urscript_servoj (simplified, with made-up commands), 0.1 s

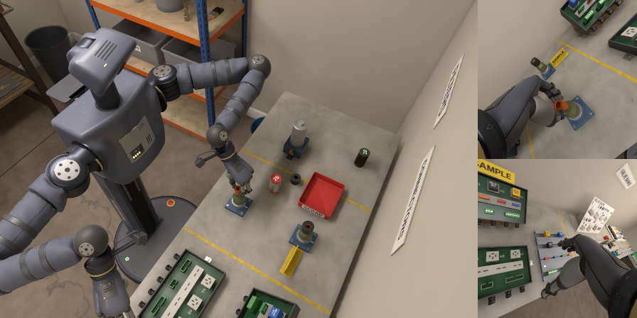R joints 66 89 -47 135 -114 99 -100, 402 -401 238, 0 0 -100, 77 -64 0, 96, tips 15 -12 123, 21 106 124, 4 106 125, -13 107 122, -28 104 102. L joints 95 44 -103 134 49 -76 86, 437 95 121, 0 0 -100, -98 22 0, 19, tips 15 -29 124, 24 -63 125, 6 -63 125, -10 -43 56, -22 -41 51. Torso joints 730. Base. Camera 738 -434 1141, -29 51 -81, 87 50 0
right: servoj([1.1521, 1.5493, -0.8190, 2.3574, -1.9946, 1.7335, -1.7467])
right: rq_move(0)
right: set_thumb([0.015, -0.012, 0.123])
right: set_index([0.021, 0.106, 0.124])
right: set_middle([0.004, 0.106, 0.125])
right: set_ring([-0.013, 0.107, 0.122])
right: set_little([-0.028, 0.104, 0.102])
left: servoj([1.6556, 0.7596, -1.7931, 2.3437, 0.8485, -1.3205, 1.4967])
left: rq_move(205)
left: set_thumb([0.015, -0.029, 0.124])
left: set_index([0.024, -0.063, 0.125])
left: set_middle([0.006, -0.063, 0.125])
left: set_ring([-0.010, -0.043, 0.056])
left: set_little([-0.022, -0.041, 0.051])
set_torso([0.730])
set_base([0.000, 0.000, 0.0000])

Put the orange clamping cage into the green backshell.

left: servoj([1.6571, 0.7541, -1.7957, 2.3452, 0.8431, -1.3298, 1.4994])
left: rq_move(244)
left: set_thumb([0.018, -0.052, 0.116])
left: set_index([0.022, -0.051, 0.121])
left: set_middle([0.006, -0.053, 0.121])
left: set_little([-0.021, -0.041, 0.051])
set_base([0.000, 0.000, 0.0001])
